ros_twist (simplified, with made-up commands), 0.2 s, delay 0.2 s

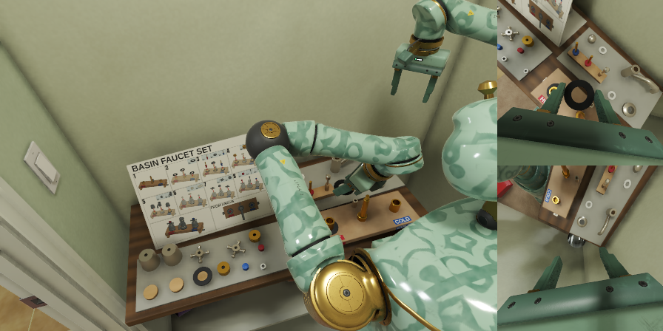R 506 -157 1206, 0 -1 -100, 76 65 0, 70. L 396 62 1033, 45 30 -84, 55 -84 0, 54. Base. Camera -97 381 1675, 71 -9 -70, -23 -97 -10

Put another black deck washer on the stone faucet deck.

right_twist: {linear: {x: 0.000, y: 0.000, z: 0.000}, angular: {x: 0.00, y: 0.00, z: 0.00}}
right_gripper: {position: 0.070}
left_twist: {linear: {x: -0.108, y: -0.157, z: 0.038}, angular: {x: 0.01, y: 0.05, z: 0.40}}
left_gripper: {position: 0.048}
cmd_vel: {linear: {x: 0.000, y: 0.000}, angular: {z: 0.00}}
